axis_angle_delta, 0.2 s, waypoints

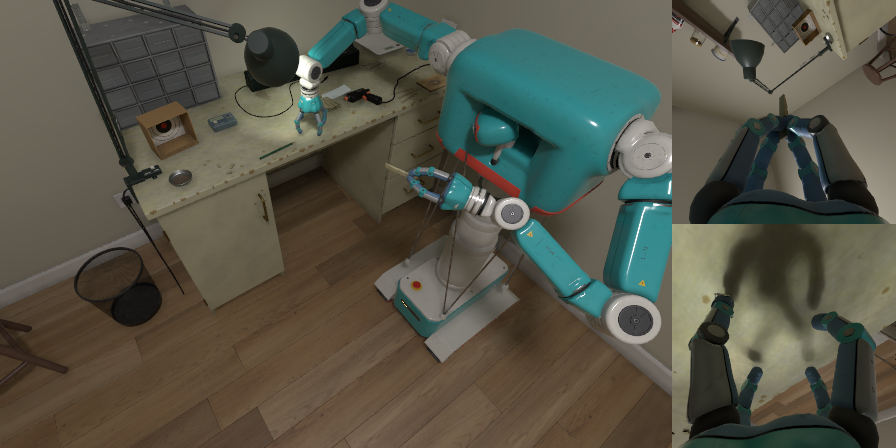R 326 -581 773, -1 -1 -100, 0 100 -1, 106, tips 0 -72 123, 47 0 123, 0 47 124, -47 0 123. L 401 -14 994, 48 -87 7, -4 -10 -99, 3, tips 0 8 123, 5 0 122, 0 -9 123, -5 0 123. Camera 881 372 1540, -37 -52 -77, -82 57 1

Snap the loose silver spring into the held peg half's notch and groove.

right position: 0.0 0.0 0.0; rotation: -0.44 -0.50 -0.74 0.4; gripper: 9.6; thumb: 0.0 0.0 0.0; index: -1.2 0.0 0.0; middle: 0.0 -1.2 0.0; ring: 1.2 0.0 0.0
left position: 0.0 0.0 0.0; rotation: 0.15 -0.09 -0.99 0.4; gripper: 0.0; thumb: 0.0 -2.3 -1.7; index: -3.0 -0.4 -2.6; middle: -0.1 3.7 -3.6; ring: 3.5 -0.4 -3.5
